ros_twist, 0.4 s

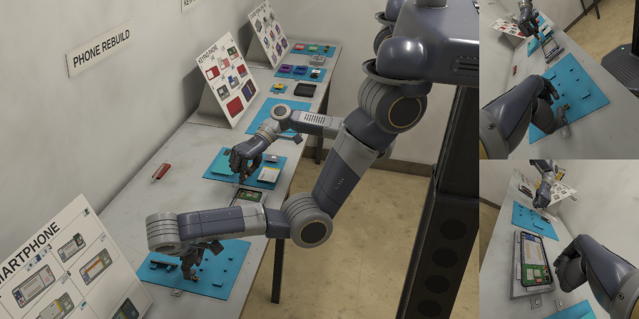R 452 -72 67, 19 36 -91, 43 81 41, 0, tips 21 44 80, 17 48 124, 6 43 74, -10 41 66, -22 39 60. L 456 307 37, 0 -4 -100, -1 100 -4, 8, tips 17 -30 107, 18 -63 108, 6 -43 74, -10 -40 66, -21 -39 59. Base. Camera 120 1131 849, 24 -84 -49, -96 -28 2

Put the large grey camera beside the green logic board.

right_twist: {linear: {x: 0.000, y: 0.000, z: 0.000}, angular: {x: 0.00, y: 0.00, z: 0.00}}
right_gripper: {position: 0.000}
right_thumb: {thumb_x: 0.000, thumb_y: 0.000, thumb_z: 0.000}
right_index: {index_x: 0.000, index_y: 0.000, index_z: 0.000}
right_middle: {middle_x: 0.000, middle_y: 0.000, middle_z: 0.000}
right_ring: {ring_x: 0.000, ring_y: 0.000, ring_z: 0.000}
right_little: {little_x: 0.000, little_y: 0.000, little_z: 0.000}
left_twist: {linear: {x: 0.002, y: -0.004, z: -0.049}, angular: {x: 0.00, y: 0.00, z: 0.00}}
left_gripper: {position: 0.008}
left_thumb: {thumb_x: 0.000, thumb_y: 0.000, thumb_z: 0.000}
left_index: {index_x: 0.000, index_y: 0.000, index_z: 0.000}
left_middle: {middle_x: 0.000, middle_y: 0.000, middle_z: 0.000}
left_ring: {ring_x: 0.000, ring_y: 0.000, ring_z: 0.000}
left_little: {little_x: 0.000, little_y: 0.000, little_z: 0.000}
cmd_vel: {linear: {x: 0.000, y: 0.000}, angular: {z: 0.000}}
